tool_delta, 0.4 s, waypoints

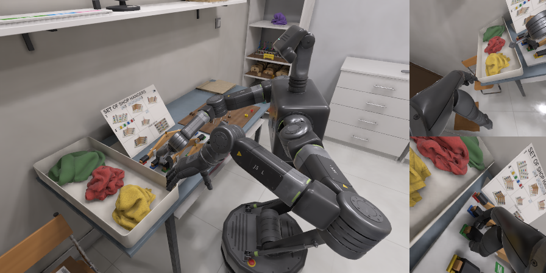R -195 760 852, 8 98 15, -86 -1 51, 36, tips 15 20 124, 23 71 125, 6 72 125, -10 42 60, -22 41 54. L -43 512 482, 0 100 0, 99 0 -16, 96, tips 15 12 123, 21 -106 124, 4 -106 125, -13 -107 122, -28 -104 102. Base. Camera 806, 0 57 82, 100 0 0

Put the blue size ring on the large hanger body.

R475504431500502495498t500502500i500500500m500500501r500499506l501499505 L500500500 B500500500
